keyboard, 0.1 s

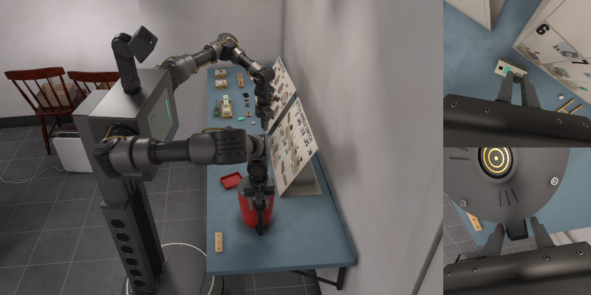R 64 1049 997, 0 100 0, 100 0 5, 48. L 138 1096 1585, 0 100 0, 41 0 -91, 16. Base. Camera 1219, -5 61 79, 100 7 0

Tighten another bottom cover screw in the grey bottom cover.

R> d3 r11 w4 q2 L> x7
